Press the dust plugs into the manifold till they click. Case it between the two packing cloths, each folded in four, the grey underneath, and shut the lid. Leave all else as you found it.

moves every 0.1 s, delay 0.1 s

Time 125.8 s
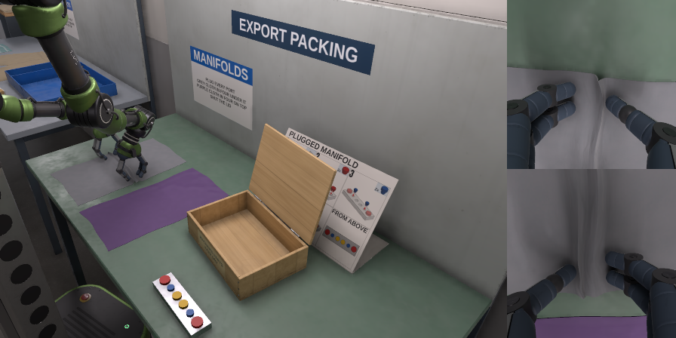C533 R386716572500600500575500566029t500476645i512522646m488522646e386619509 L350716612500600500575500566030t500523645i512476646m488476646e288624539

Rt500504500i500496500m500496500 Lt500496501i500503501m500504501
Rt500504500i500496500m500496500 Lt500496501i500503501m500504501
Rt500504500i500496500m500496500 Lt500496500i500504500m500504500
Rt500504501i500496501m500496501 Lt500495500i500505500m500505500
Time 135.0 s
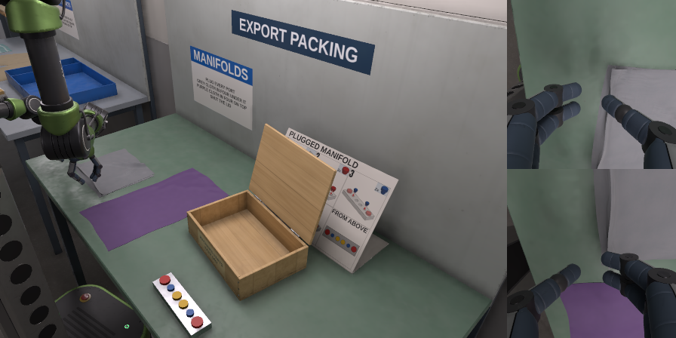C533 R354701544500600500577500564025t500478645i512520646m488520646e383624473 L318702584500600500577500564024t500521645i512480646m488480647e270613500

R509495525500521500500 L513499492500521503500
R511494528500523500500m500506500 L515499491500523503500t500506500i500494500
R511494530501524500500 L515499490500524503500
R511494530501525500500 L513499490500525503500
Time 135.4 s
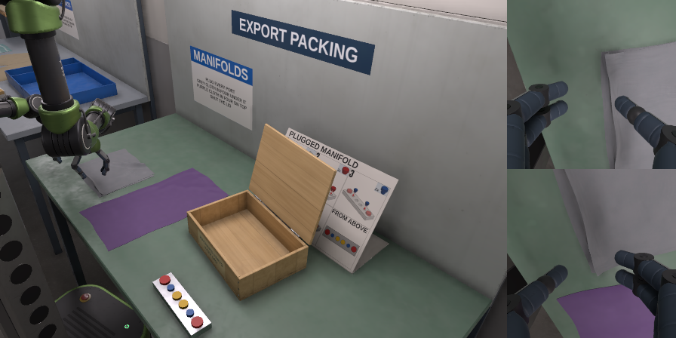C533 R358700552500600500590500544051t500465645i512533646m488533646e382624476 L322701581496600501590503544051t500534645i512467646m488467647e268614503

R511494530501525500500 L512498489499525503500
R511493530500525500500 L509498487499525502500
R512494530500525500500 L507497485499525502500
R511494530500525500500 L502497483499525501500
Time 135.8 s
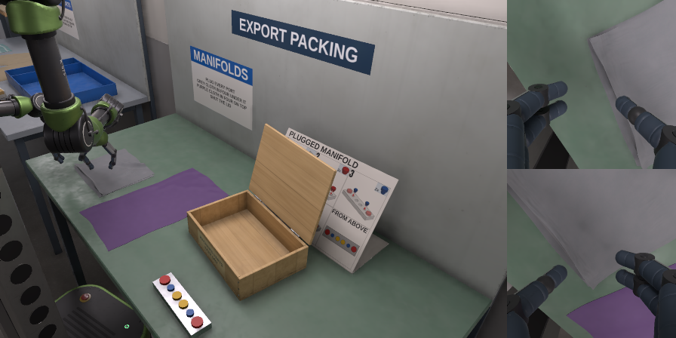C533 R361698563500600500599500517052t500465645i512534646m488534646e381624481 L326701578493600502598507517052t500535645i512466646m488466647e266615507

R511493530501525500500 L498497480499525501500
R511493530501525500500 L493497478500525500500
R511493530501525500500 L491495477500525500500
R511494530500525500500 L494494479500525499500
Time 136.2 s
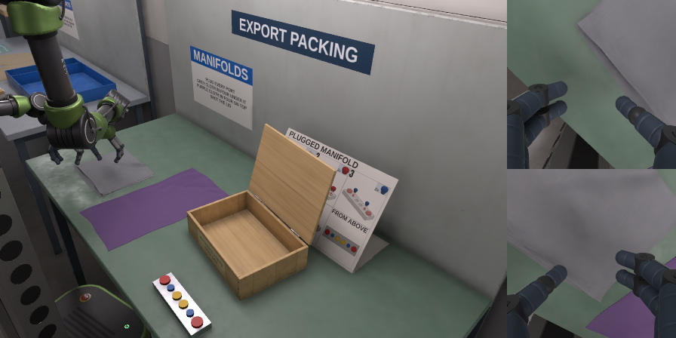C533 R366696574500600500599500484052t500465645i512534646m488534646e382624487 L324700571493600504598508484052t500535645i512466646m488466647e264614505

R511494530500525500500 L500493483499525499500
R511493530501525500500 L509491490498525499500
R511494530501525500500 L518490497497525499500
R512494530501525500500 L528488504497525498500
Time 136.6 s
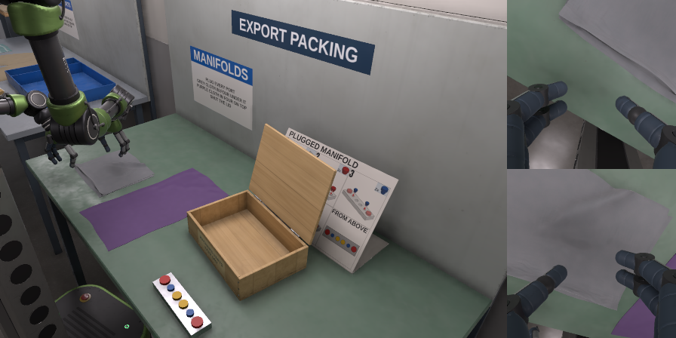C533 R370694584500600500590500457052t500465645i512534646m488534646e382623492 L326697566495600505590506457052t500535645i512466646m488466647e263614506

R512494530500525500500 L535488508496525498500
R510495528500523500500 L539488511496524498500
R509496526500521500500 L538490511496521498500
R508501521501517499500 L532496509497517498500
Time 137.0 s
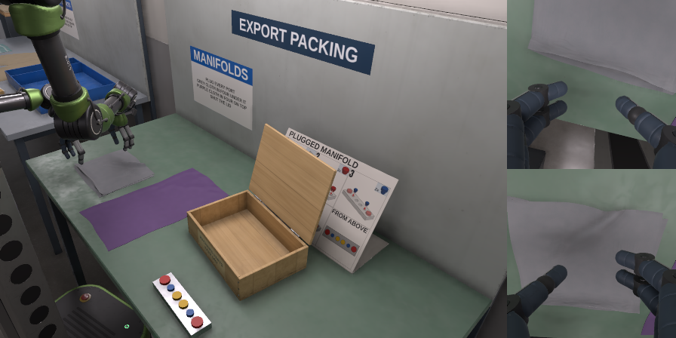C533 R373692594499600499575500434052t500465645i512534646m488534646e382622498 L338694570498600502575502434052t500535645i512466646m488466647e269619518

R506506515501514499500 L524501507498513498500
R503506508 L514503504499508499500
L507502501
hold
